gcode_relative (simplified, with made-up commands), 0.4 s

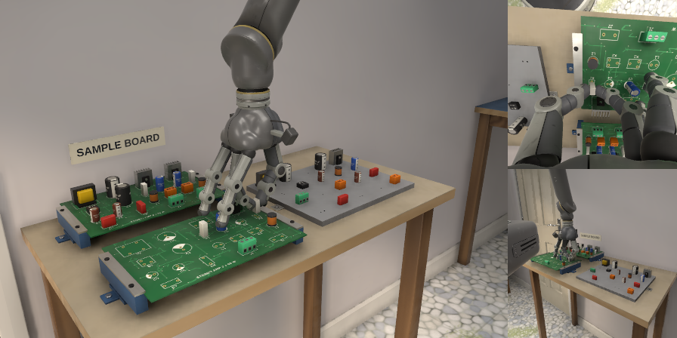R 565 -102 65, 0 0 -100, 63 77 0, 5, tips 0 -15 176, 30 97 176, 0 13 178, -30 96 176. Base. Camera 395 658 404, 21 -92 -34, -98 -21 -2

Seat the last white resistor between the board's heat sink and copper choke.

G91 G1 X-1.4 Y-2.0 Z-1.7 A2.9 B-2.4 C-0.1 S0.0
